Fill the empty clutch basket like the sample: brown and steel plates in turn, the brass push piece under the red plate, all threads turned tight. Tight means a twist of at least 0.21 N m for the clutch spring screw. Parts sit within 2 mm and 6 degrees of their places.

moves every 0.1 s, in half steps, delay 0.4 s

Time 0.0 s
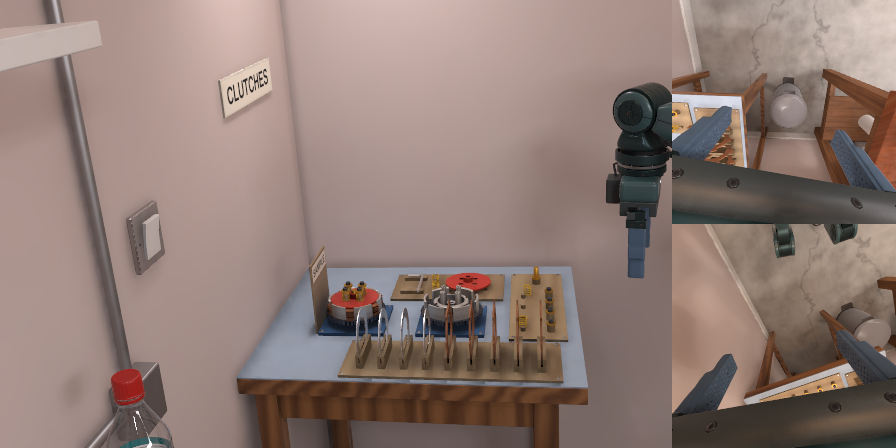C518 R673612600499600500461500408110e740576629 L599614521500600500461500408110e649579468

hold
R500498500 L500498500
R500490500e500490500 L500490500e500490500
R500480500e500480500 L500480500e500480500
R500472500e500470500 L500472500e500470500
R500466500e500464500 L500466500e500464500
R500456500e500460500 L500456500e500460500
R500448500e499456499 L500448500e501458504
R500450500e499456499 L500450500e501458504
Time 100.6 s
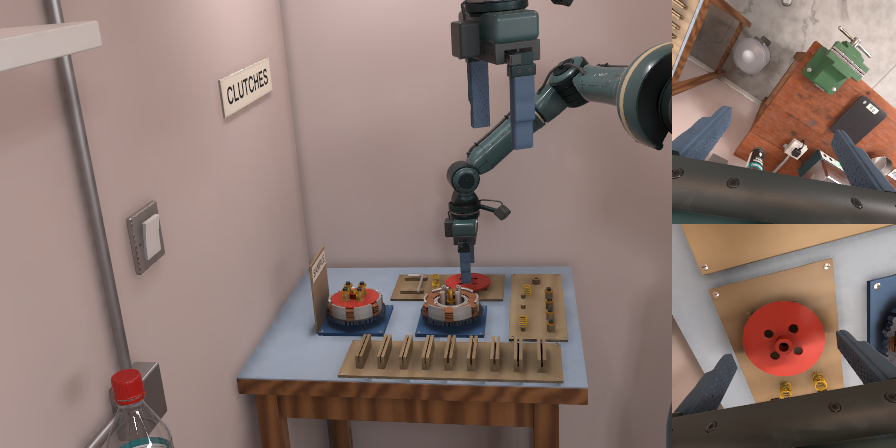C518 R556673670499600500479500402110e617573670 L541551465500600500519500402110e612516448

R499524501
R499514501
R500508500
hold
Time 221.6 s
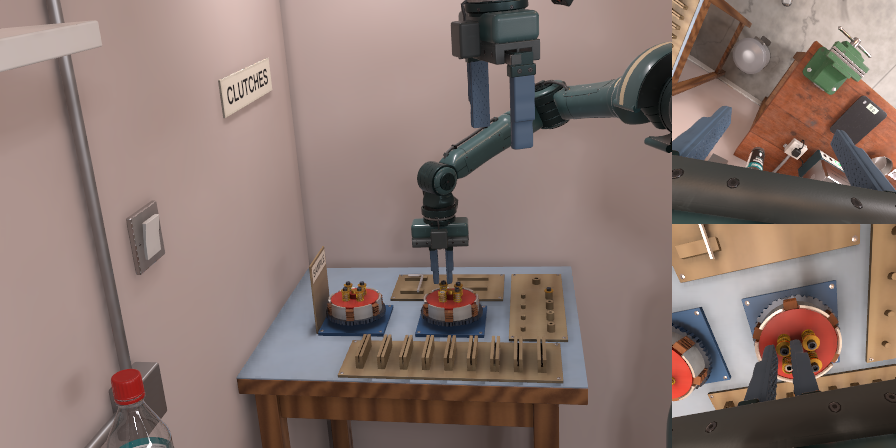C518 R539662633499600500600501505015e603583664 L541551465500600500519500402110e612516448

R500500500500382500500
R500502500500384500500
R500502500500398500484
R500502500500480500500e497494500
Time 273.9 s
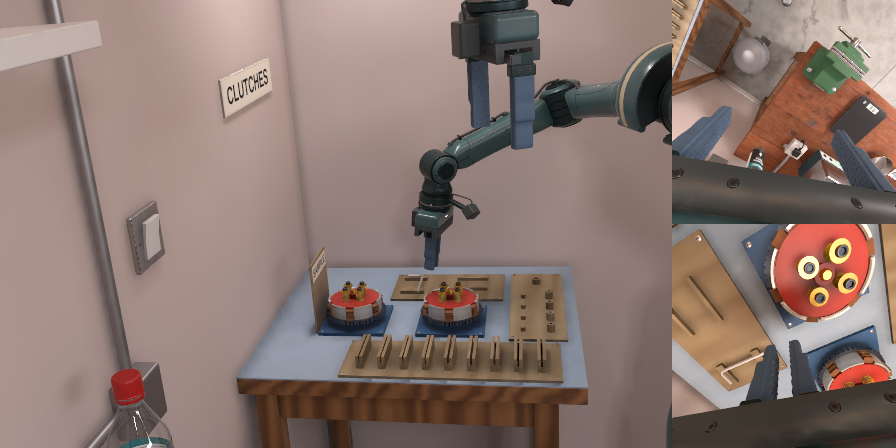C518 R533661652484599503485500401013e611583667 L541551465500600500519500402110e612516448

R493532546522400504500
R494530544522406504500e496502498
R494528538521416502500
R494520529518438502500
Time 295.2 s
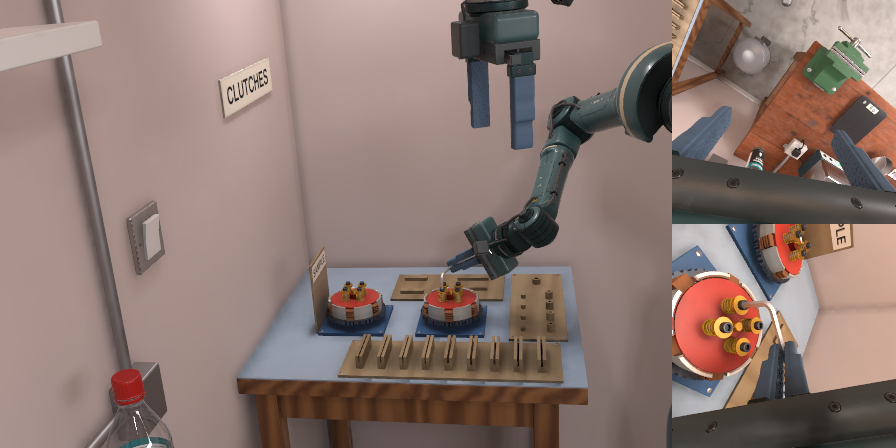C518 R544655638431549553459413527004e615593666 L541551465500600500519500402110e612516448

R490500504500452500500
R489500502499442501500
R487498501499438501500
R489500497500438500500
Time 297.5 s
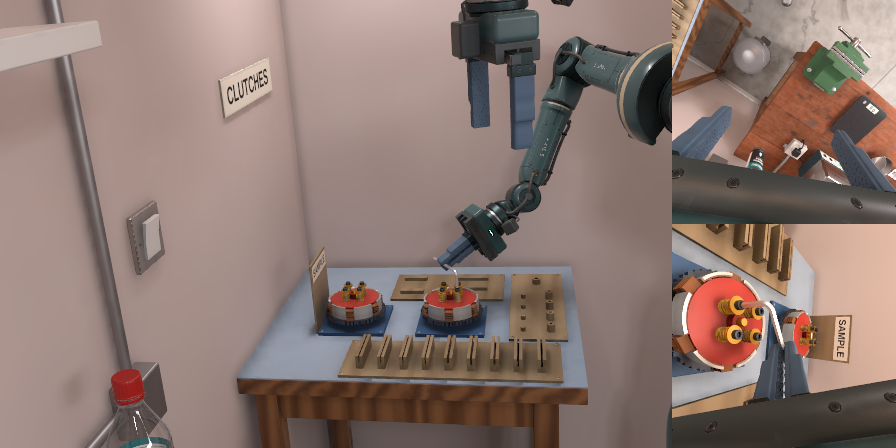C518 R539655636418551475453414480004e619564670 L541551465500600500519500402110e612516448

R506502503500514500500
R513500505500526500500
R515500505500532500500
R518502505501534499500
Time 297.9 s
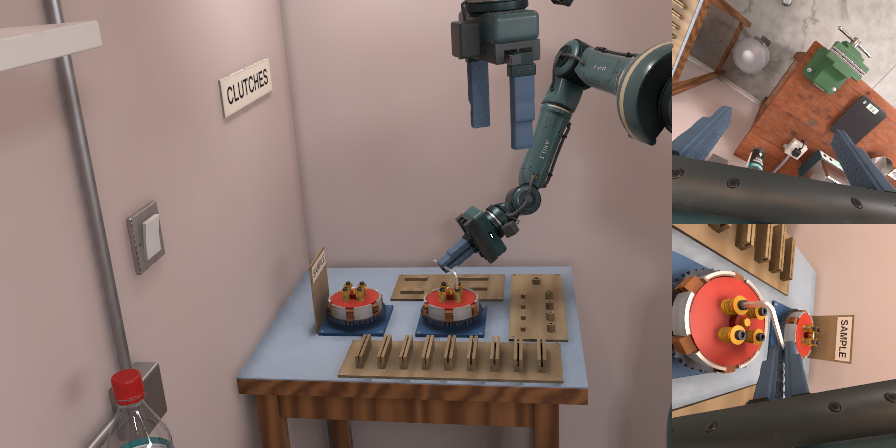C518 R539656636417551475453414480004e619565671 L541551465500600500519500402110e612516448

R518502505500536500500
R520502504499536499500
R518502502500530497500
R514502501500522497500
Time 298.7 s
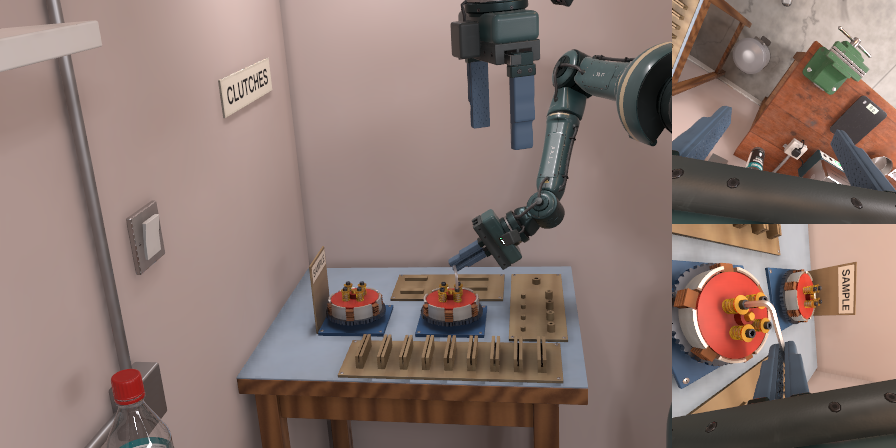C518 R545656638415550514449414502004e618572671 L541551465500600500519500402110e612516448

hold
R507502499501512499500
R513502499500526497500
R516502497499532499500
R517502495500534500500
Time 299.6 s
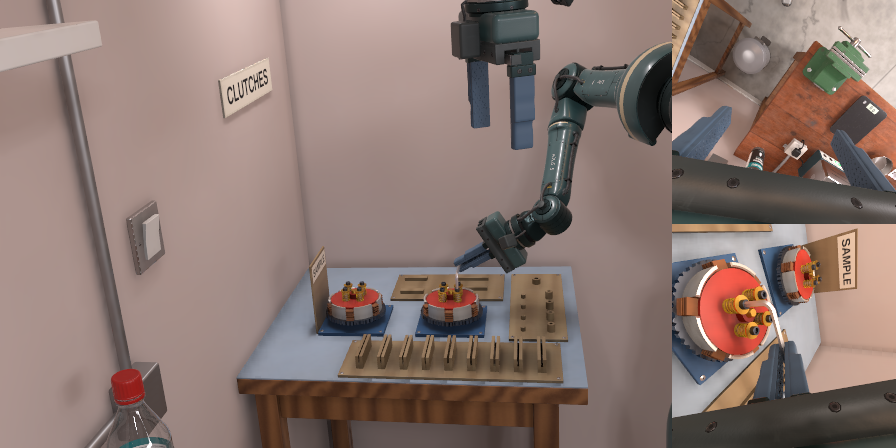C518 R548656637420550533452414514004e618581669 L541551465500600500519500402110e612516448

R507502493500514500500
hold
hold
hold
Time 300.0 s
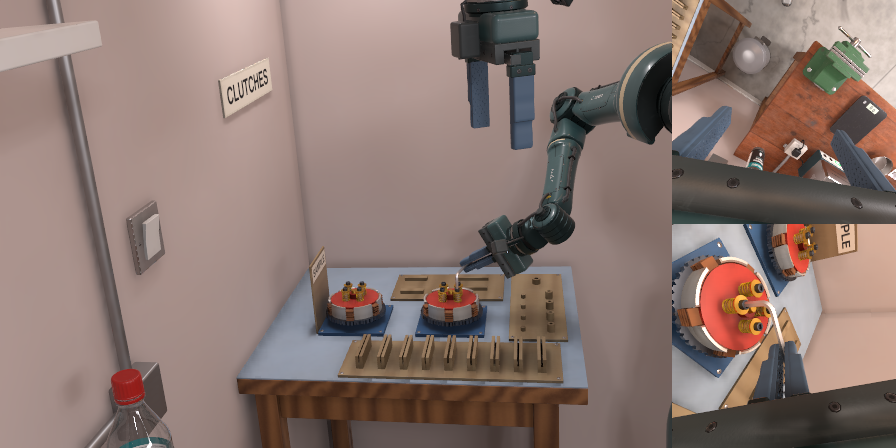C518 R551656636430550551456414525004e616592667 L541551465500600500519500402110e612516448

hold
R507502493499510499500e490514492
R512502492499522499500
R512502489497524500500
R510502491499520501500
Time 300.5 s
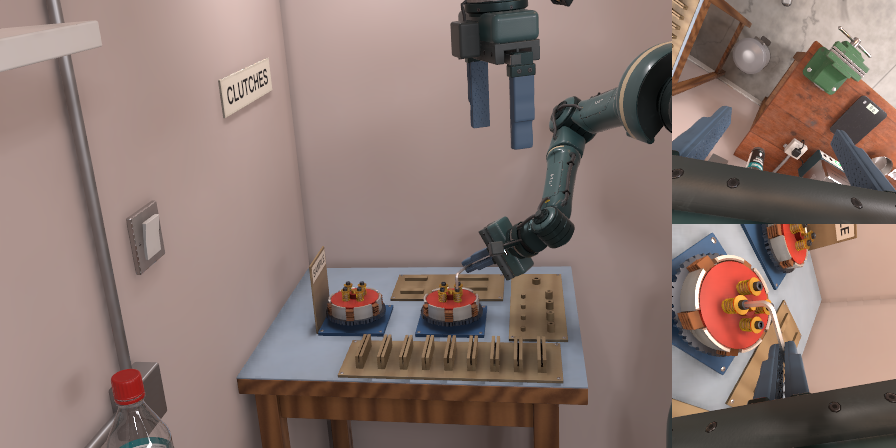C518 R551656636433550555458413527004e616593666 L541551465500600500519500402110e612516448

R507502493499512501500
hold
R503502494499502499500
hold
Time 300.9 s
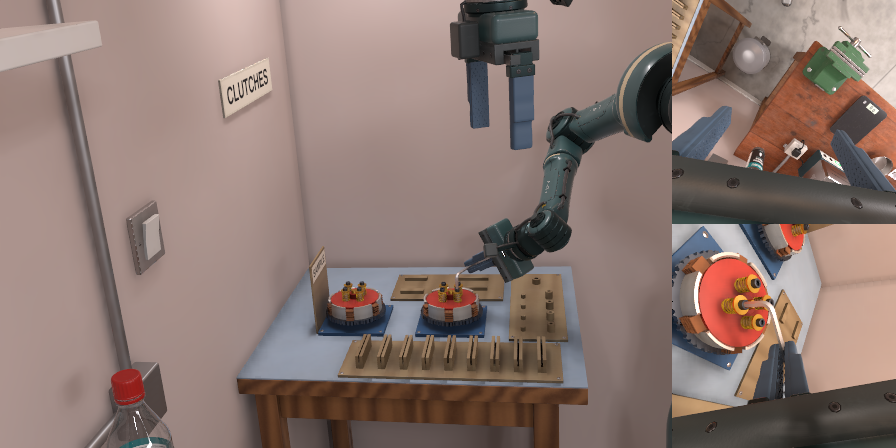C518 R553656635442550565463413534004e613600663 L541551465500600500519499402110e612516448

hold
hold
R497500500497490497500
R493500504496482496500
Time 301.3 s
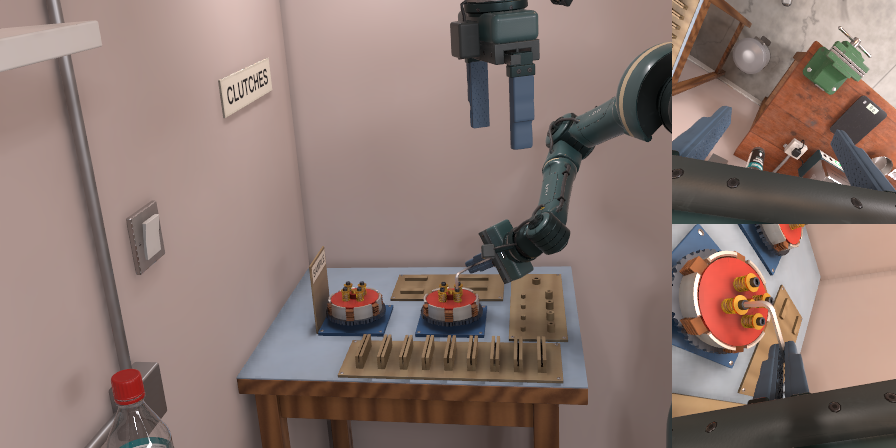C518 R553656635443550566463413534004e613601662 L541551465500600500519499402110e612516448

R493496504497486497500
R497490503
R499486501
R497484503501496501500
R485490511500482503500
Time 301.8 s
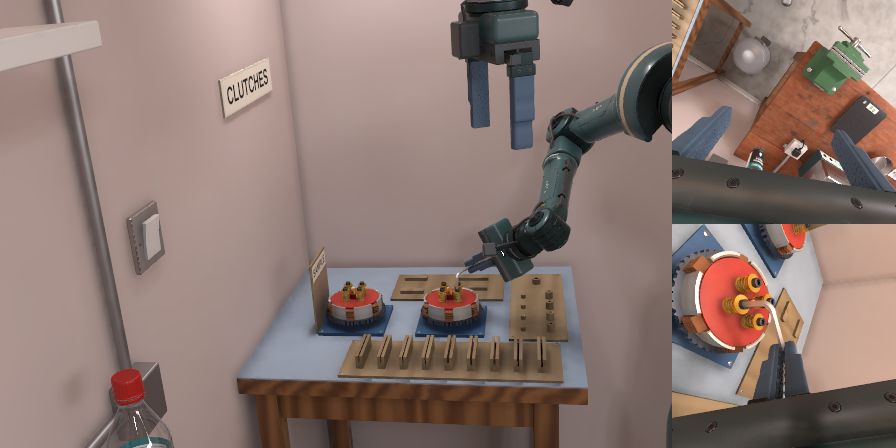C518 R552656635440552560458415532004e614597664 L541551465500600500519500402110e612516448

R473498521499468501500
R466500531500456500500
R462500532500450500500
R460500531499448501500
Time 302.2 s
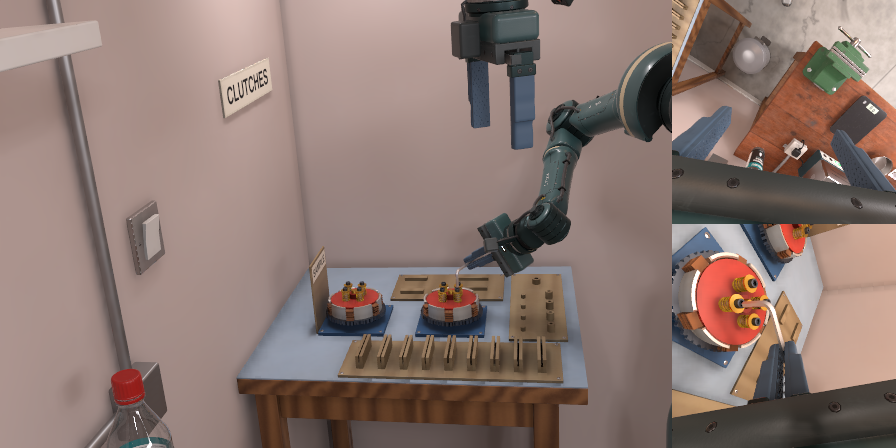C518 R552653636438552558457415530004e615592666 L541551465500600500519500402110e612516448

R462500526499448501500
R469502520499456499500
R477502513500468497500
R487500506500482500500
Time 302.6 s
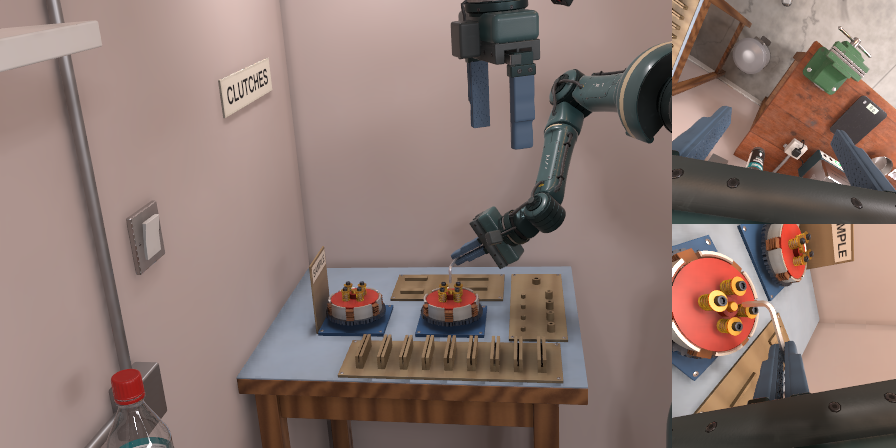C518 R543653643420551531450414512004e618573670 L541551465500600500519500402110e612516448

hold
R500500500500500500500
hold
hold
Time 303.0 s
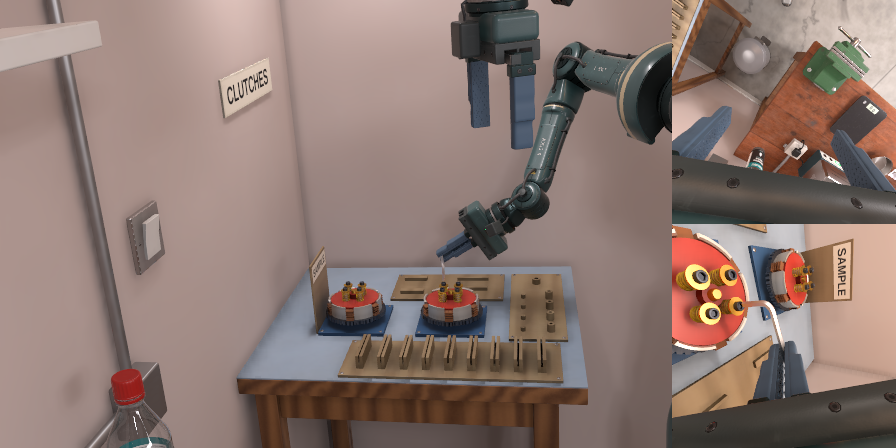C518 R538653646415552510448415499004e619565671 L541551465500600500519500402110e612516448

hold
hold
R501502499
R501506499
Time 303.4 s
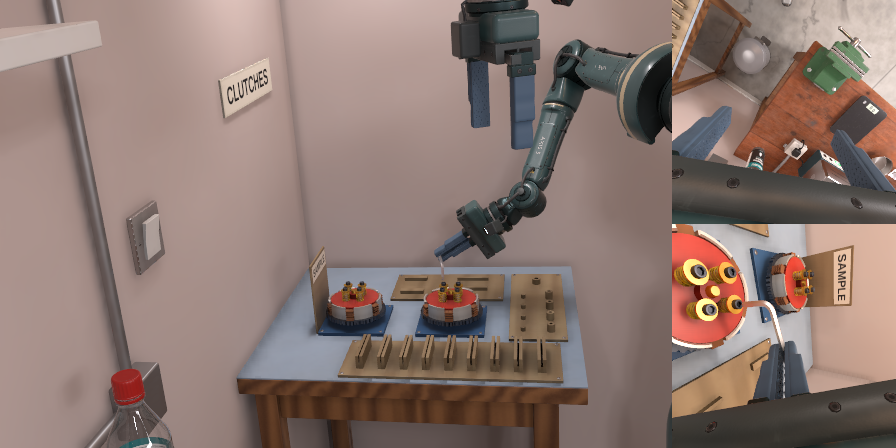C518 R538653647415552510448415499004e619565671 L541551465500600500519500402110e612516448

R501508499
R500506500
R500506500
R500506500
R500506500
R503506500500502500500
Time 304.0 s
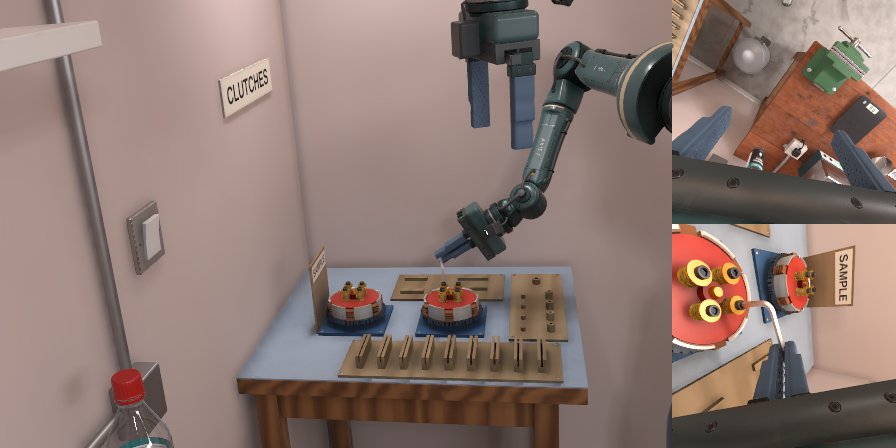C518 R538654646415552510448415499004e619566671 L541551465500600500519500402110e612516448

R506502500500512500500
R513500499500524497500
R516500499500532497500
R517500498499534499500
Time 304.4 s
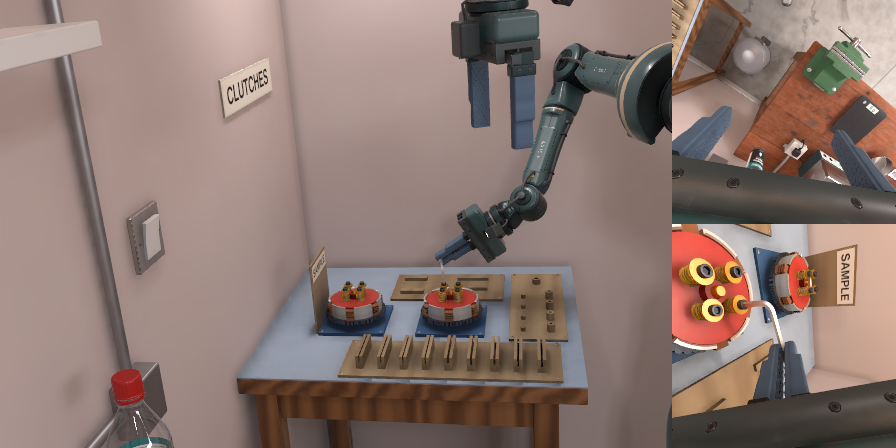C518 R538656646415552511448415500004e619568671 L541551465500600500519500402110e612516448

R517500495499536499500
R519502494499536499500
R516502494499530499500
R513502494499522499500
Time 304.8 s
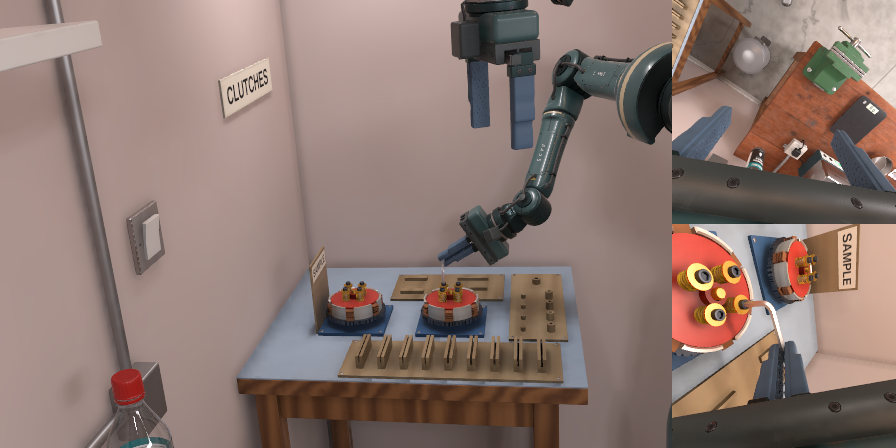C518 R541656646419552527448415510004e618573670 L541551465500600500519500402110e612516448

R509502495499512499500
hold
hold
hold
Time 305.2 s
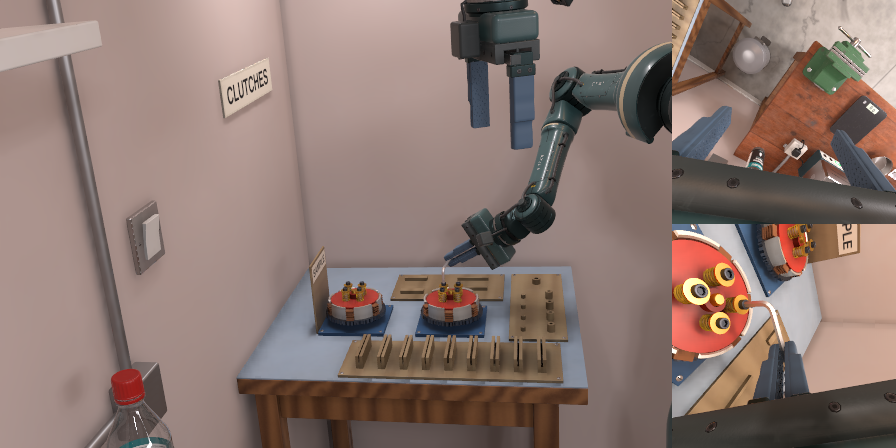C518 R544656645428553545452415522004e617581669 L541551465500600500519500402110e612516448

hold
R509502495500510500500
R513500494500522500500
R515500489499530499500
R515500489499530499500
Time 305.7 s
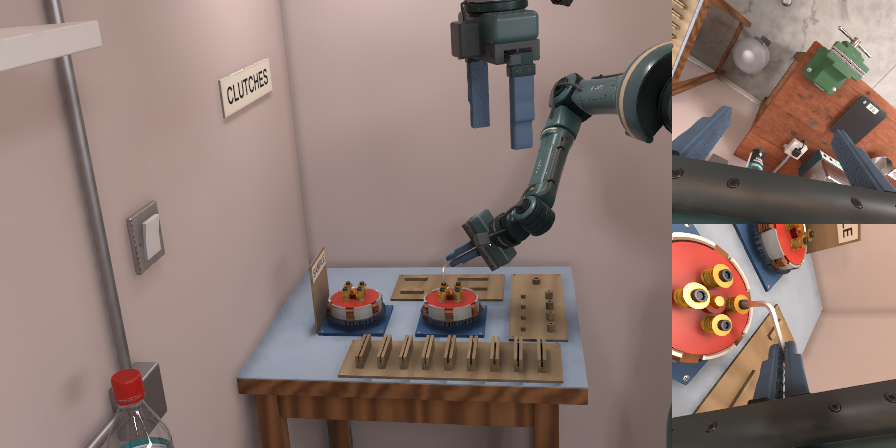C518 R544656645430553548453415525004e616582669 L541551465500600500519499402110e612516448

R512502489500526500500
R510502491499520501500
R507502493497512500500
hold
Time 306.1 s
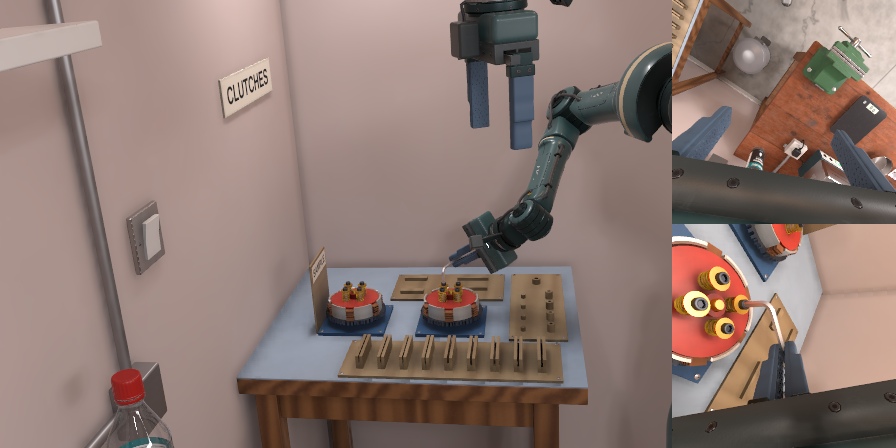C518 R547656644442553562459415534004e614591666 L541551465500600500519499402110e612516448

hold
R503500494
hold
hold
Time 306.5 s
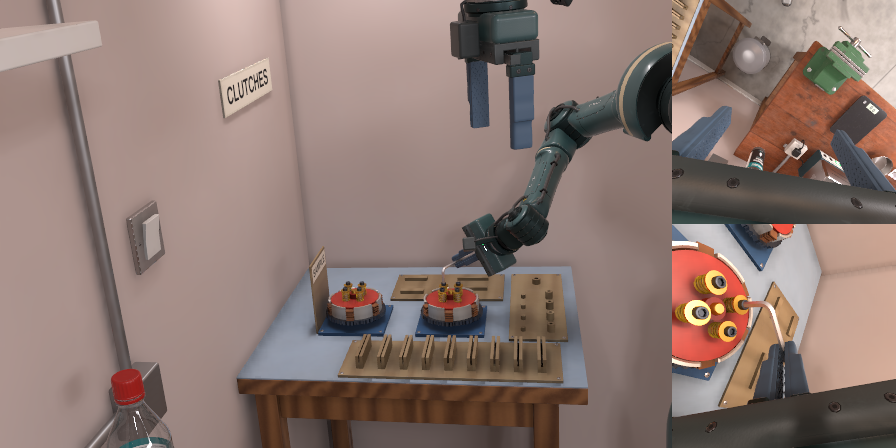C518 R547656643447553566462415537004e613595665 L541551465500600500519499402110e612516448

R506500492500510500500
R511500488499520501500
R511502488497522500500
R509502489497518500500
R508502490499512501500
hold
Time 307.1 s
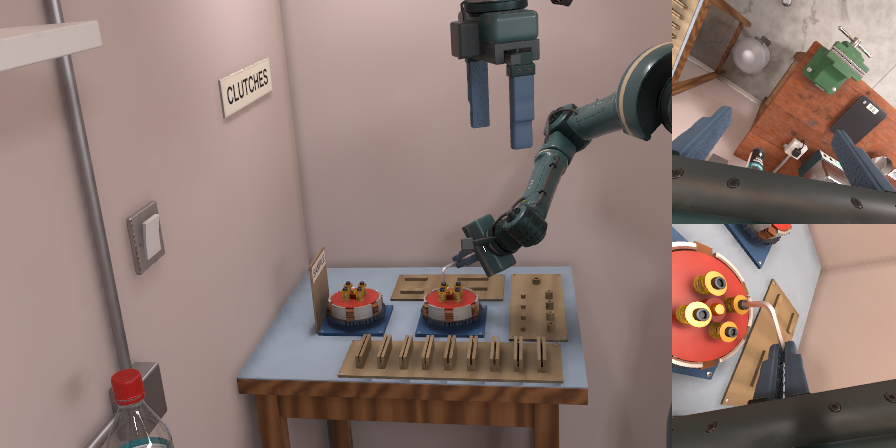C518 R548656643453553571465415540004e612599663 L541551465500600500519499402110e612516448

hold
hold
hold
R499500499499490499500
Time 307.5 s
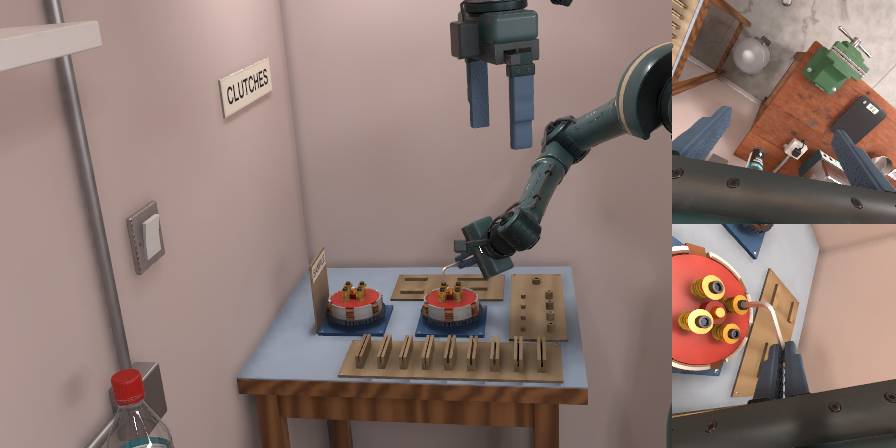C518 R549656642458553574468415542004e610602661 L541551465500600500519499402110e612516448

R494498505499482499500
R494494505499486501500
R497490503
R500484500
R499486501500500503500
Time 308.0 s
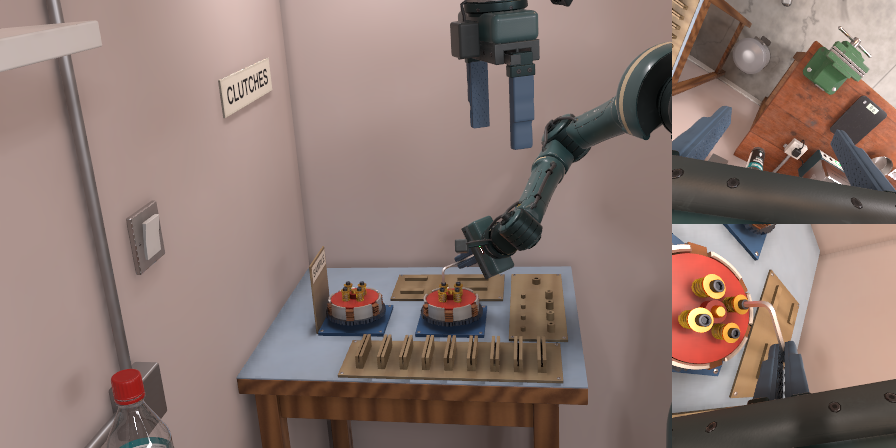C518 R548656642454553571465416541004e611599662 L541551465500600500519500402110e612516448

R492496510487508512500
R486506518469518523500
R482518527452530533500
R479526533437540541500
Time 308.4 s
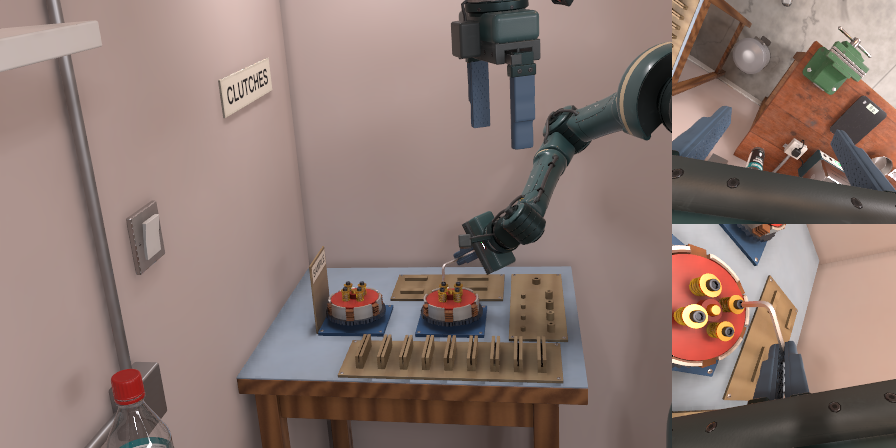C518 R548653643452553570465415540004e612597664 L541551465500600500519500402110e612516448

R477530537431546543500
R476530536431550541500
R476530536430554536500
R476530536429558532500
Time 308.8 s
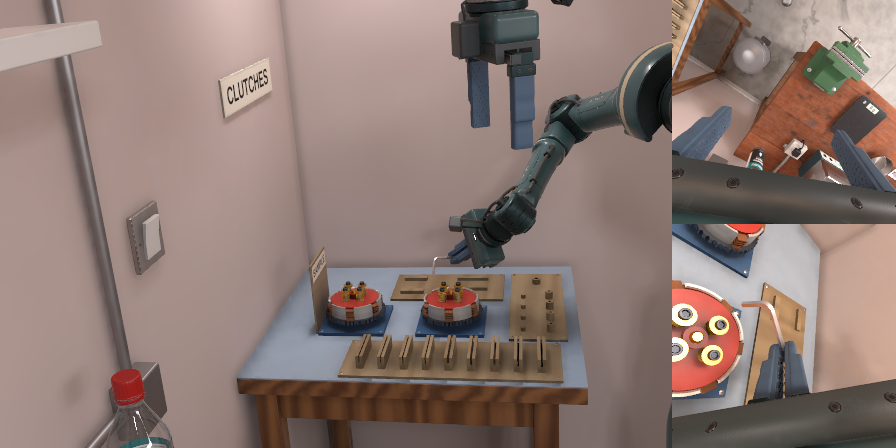C518 R544657649452566558502435576004e615589667 L541551465500600500518500402110e612516448

R477530534429560526500
R477530534431562522500
R479530533433564518500
R477530531434566514500
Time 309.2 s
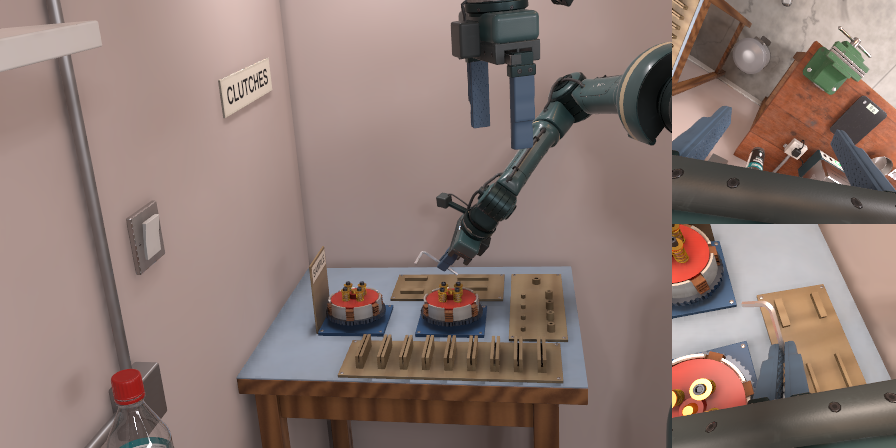C518 R538664657453579539549487586004e617579669 L541551465500600500519500402110e612516448

R477528531434568508500
R479526530438568503500
R480522529442566499500
R483520523449558495500
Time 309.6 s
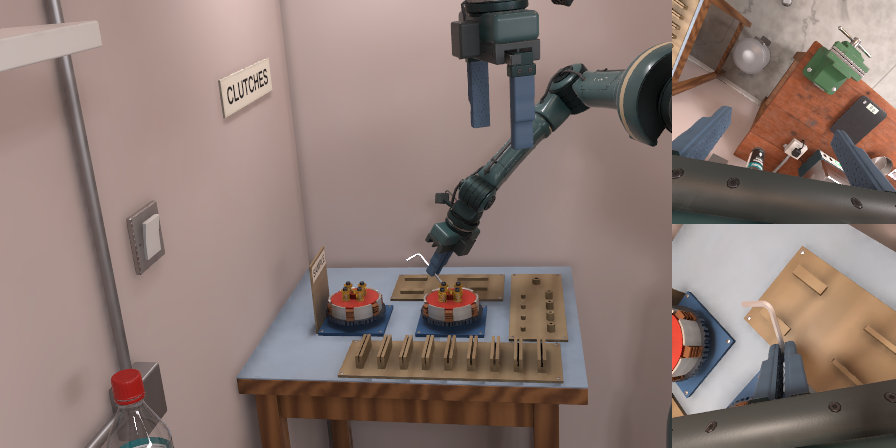C518 R534670664455587520579528554004e617578670 L541551465500600500519500402110e612516448

R488512516463542495500
R492504510476528497500
R497500506487514498500
R499500501
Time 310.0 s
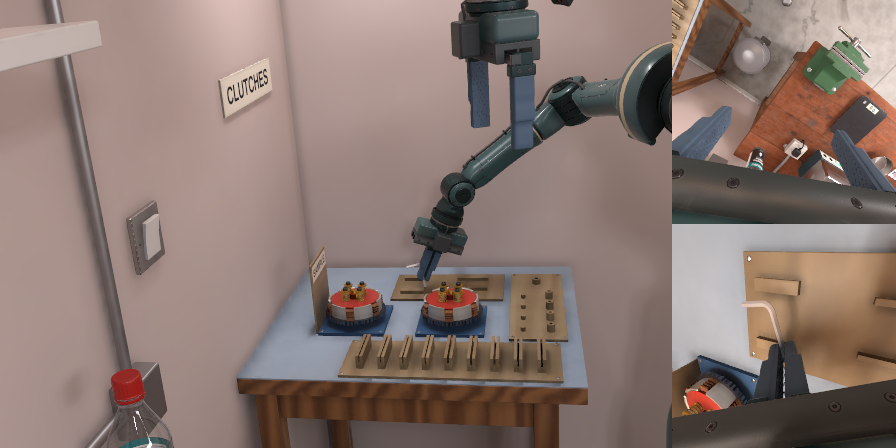C518 R529675671461592499592539491004e615585668 L541551465500600500519500402110e612516448

hold
hold
hold
R501506499
